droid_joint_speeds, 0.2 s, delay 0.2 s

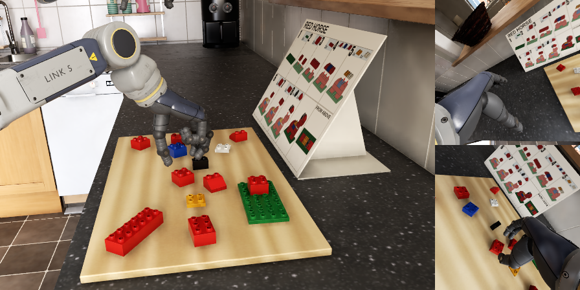R joints 74 54 -89 109 43 -67 21, 482 -248 969, 0 -1 -100, 98 19 0, 42, tips 15 18 124, 24 75 125, 6 75 125, -10 40 66, -21 39 60. L joints 37 93 -60 96 64 -98 51, 535 147 1218, 0 0 -100, -100 0 0, 96, tips 15 12 123, 21 -106 124, 4 -106 125, -13 -107 122, -28 -104 102. Torso joints 659. Base. Camera 286 -906 1253, 35 86 -36, 92 -39 -3

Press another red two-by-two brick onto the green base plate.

[-0.03, 0.02, 0.01, 0.00, -0.01, -0.02, 0.02, 0.56, 0.000, 0.000, 0.000, 0.000, 0.000, 0.000, 0.000, 0.000, 0.000, 0.000, 0.000, 0.000, 0.000, 0.000, 0.000, 0.00, 0.00, 0.00, 0.00, 0.00, 0.00, 0.00, 0.00, 0.000, 0.000, 0.000, 0.000, 0.000, 0.000, 0.000, 0.000, 0.000, 0.000, 0.000, 0.000, 0.000, 0.000, 0.000, 0.000, 0.000, 0.000, 0.00]
